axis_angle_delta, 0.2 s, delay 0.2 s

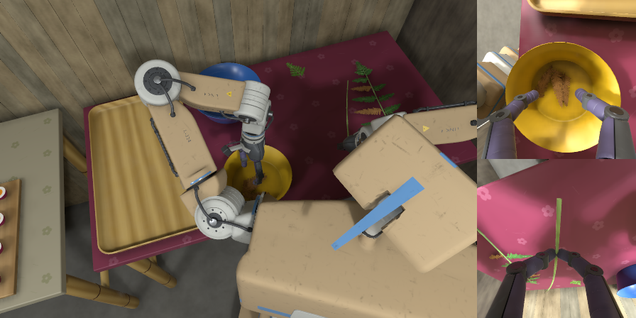R 378 -1 105, 41 9 -91, -21 98 0, 0, tips 0 -8 145, 0 7 146. L 244 272 88, -23 2 -97, 74 65 -16, 56, tips 0 37 146, 0 -36 147. Base. Camera -167 151 949, 45 17 -88, 25 -97 -6

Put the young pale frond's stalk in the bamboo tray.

right position: 7.1 -3.0 2.2; rotation: -0.01 -0.02 -1.00 15.9; thumb: 0.0 1.1 -0.5; index: 0.0 -1.9 -1.0
left position: 6.0 -4.9 4.3; rotation: 0.08 1.00 -0.04 0.6; gripper: 6.2; thumb: 0.0 0.2 0.0; index: 0.0 -0.4 0.0
base: 0.0 0.0 0.0
